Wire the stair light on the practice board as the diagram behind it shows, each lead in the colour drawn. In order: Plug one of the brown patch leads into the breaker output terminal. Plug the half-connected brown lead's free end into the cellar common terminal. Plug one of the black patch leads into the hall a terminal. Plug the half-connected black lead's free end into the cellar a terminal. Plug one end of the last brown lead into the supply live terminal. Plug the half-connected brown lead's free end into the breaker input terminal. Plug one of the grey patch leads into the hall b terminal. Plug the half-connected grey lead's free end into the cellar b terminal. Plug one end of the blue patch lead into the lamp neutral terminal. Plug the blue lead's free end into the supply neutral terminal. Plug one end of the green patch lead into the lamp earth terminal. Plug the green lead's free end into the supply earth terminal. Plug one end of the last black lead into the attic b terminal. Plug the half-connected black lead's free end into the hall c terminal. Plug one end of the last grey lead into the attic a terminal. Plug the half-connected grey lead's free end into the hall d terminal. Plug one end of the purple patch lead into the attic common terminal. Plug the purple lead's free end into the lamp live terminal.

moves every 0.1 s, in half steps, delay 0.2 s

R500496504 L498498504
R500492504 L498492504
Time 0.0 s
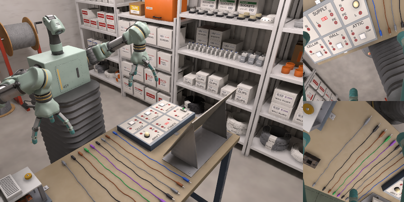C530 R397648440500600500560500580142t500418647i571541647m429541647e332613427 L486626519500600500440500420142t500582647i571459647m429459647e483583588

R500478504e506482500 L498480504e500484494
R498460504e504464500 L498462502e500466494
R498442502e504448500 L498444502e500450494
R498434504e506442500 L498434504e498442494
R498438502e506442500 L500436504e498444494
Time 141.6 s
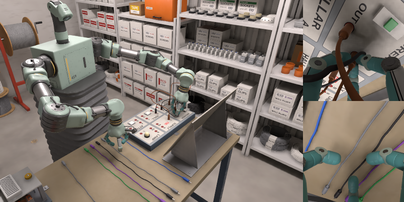C530 R457701473500600500432500427044t500470633i526515633m474515633e410621426 L539698546477597491590524537009t500512645i512493645m490494645e502629600

L512420507t500504501i505497501m495497501
L514412509i501499500m499499500
L512422507t500499500
L510442506
L504468502
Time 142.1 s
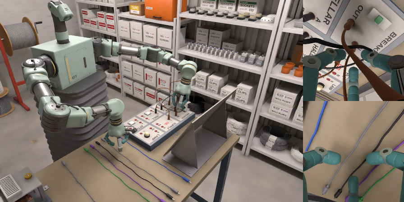C530 R457701474500600500432500427044t500470633i526515633m474515633e410621425 L542684547477597491590524537029t500522647i520489647m480489647e503621601

hold
hold
hold
hold
L496496502
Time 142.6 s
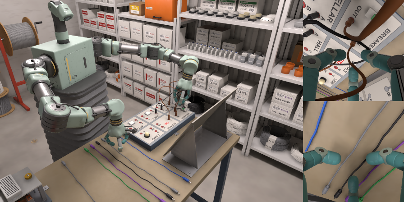C530 R457701473500600500432500427044t500470633i526515633m474515633e410621425 L543678548477597492590524537029t500522647i519489647m481489646e504616601

hold
hold
R498518498500502500500t500502500i496497500m504498500 L496482500
R498540496500504500500 L498464502
R496558496500506500500t500505500i496498500m504498500 L500434502
R496558496500506500500t500505500i496498500m504498500 L500412504
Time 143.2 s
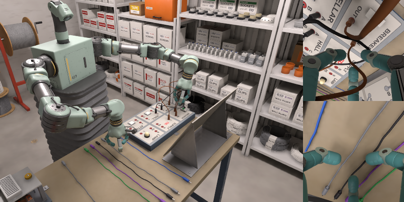C530 R457702473500600500432500427041t500471633i524514633m476514633e410621426 L543677548477597492590524537029t500522647i519489647m481489646e504616601

R496546498t500504500i496498500m504497500 L500392502
R496530500t500503500i496498500m504497500 L498384502
Rt500503500i496498500m504497500 L498384502
Rt500503500i496498500m505498500 L496390500
Rt500504500i496498500m504498500 L496414500
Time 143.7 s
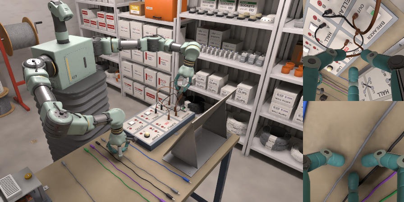C530 R457713473500600500429500429027t500477633i518511632m482510633e409629427 L544656549477597491590524537029t500522647i519489647m481489646e504604601

Rt500504500i496498500m504498500 L496438500
Rt500504500i496498500m504498500 L496468500
Rt500504500i496498500m504498500
R498500500t500504500i496498500m504498500
Rt500504500i496497500m504498500
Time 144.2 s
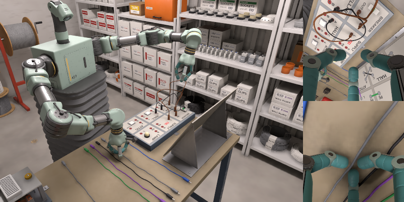C530 R457713473500600500429500429015t500483632i513508632m488507632e409629427 L544641549477597492590524537029t500522647i519489647m481489646e503593599

Rt500504500m504498500
Rt500504501i497498501m504498501
Rt500504501i496498501m504498501
Rt500504500m504498500
Rt500505500i495497500m505497500
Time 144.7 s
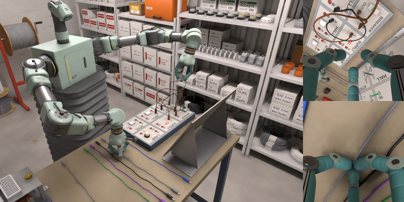C530 R457713473500600500429500429002t500489632i508504632m493504633e410629427 L544641549477597492590524537029t500522647i519489647m481489646e503593599

Rt500506499i497498499
Rt500503498i496498497m504498497
Rt500506495i493496494m507495494
Rt500508494i490494492m510494492
R496504498
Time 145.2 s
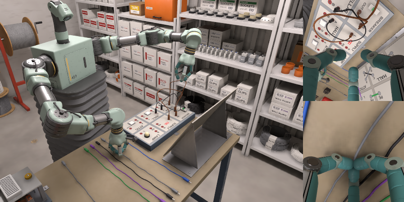C530 R457713473500600500429500429000t500491634i507504634m494504634e410629427 L544641549477597492590524537029t500522647i519489647m481489646e503593599

hold
hold
R496496498 Lt500504500i503498500m497498500
R496486498500502500500 Lt500511500i509495500m491495500
R500458496502508496500
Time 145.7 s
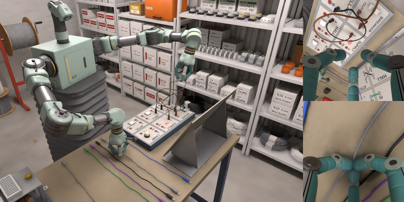C530 R457713473500600500429500429000t500491634i507504634m494504634e410629427 L544641549477597492590524537029t500522647i519489647m481489646e503593598

R508426492506518492500m510493492
R519390483511534483500 L494496502
R529368473515548479500
R542356464517558475500
R552356457519560473500 L494498498
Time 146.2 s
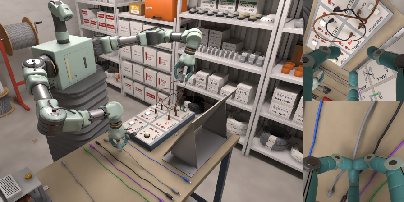C530 R460699471507600504420508440000t500491634i506504634m494504634e406624424 L544641549477597492590524537049t500533647i528484647m472484647e503593599

R562360451519562473500 L490498492
R569364445519562471500 L479500485500498502500
R577372438521562471500 L458500466498492502500e504520496
R583380434521562471500 L439502449496488504500e502530502
R589388432521562471500 L423502434494486504500e504538498
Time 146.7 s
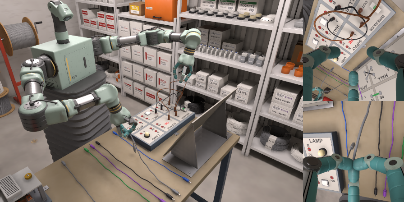C530 R474667460531595509406532486000t500491634i506504634m494504634e396613417 L542641547477597492589525537050t500533647i528484647m472484647e503593599

R595394427519564473500 L416502428494484506500
R600404425519564473500 L412504424494484508500
R606410421519562471500 L412504422494484508500
R610422419519562471500 L412502422494484508500
R614432416517562471500 L412502422496482506500
